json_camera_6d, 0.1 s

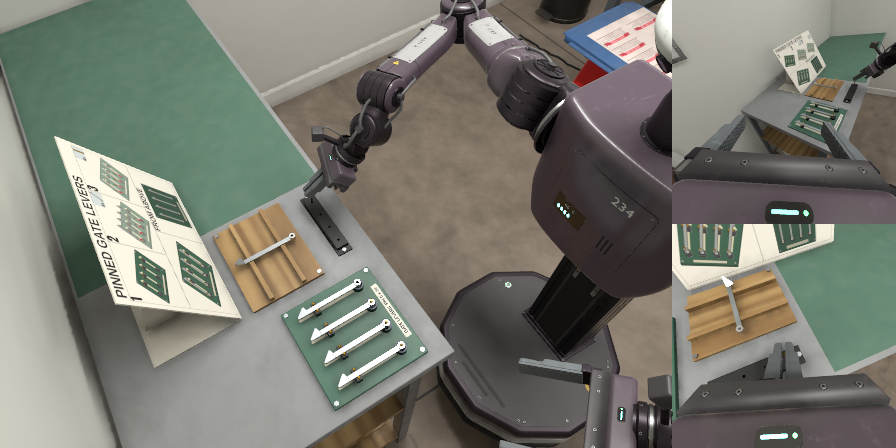R -58 -75 1109, -61 55 57, -21 -81 54, 4. L 225 222 605, -85 -3 52, 43 -60 68, 110. Base. Camera 951, -7 -54 -84
{"right": {"position": [-0.058, -0.075, 1.109], "rotation": [-0.761, -0.211, -0.613, -0.214, -0.811, 0.544], "gripper": 0.004}, "left": {"position": [0.225, 0.222, 0.605], "rotation": [-0.288, -0.803, -0.522, 0.433, -0.596, 0.676], "gripper": 0.110}, "base": [0.000, 0.000, 0.000]}

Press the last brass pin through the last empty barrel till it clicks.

{"right": {"position": [-0.048, -0.065, 1.081], "rotation": [-0.755, -0.189, -0.627, -0.249, -0.803, 0.542], "gripper": 0.000}, "left": {"position": [0.225, 0.222, 0.605], "rotation": [-0.287, -0.803, -0.523, 0.433, -0.595, 0.677], "gripper": 0.110}, "base": [0.000, 0.000, 0.000]}
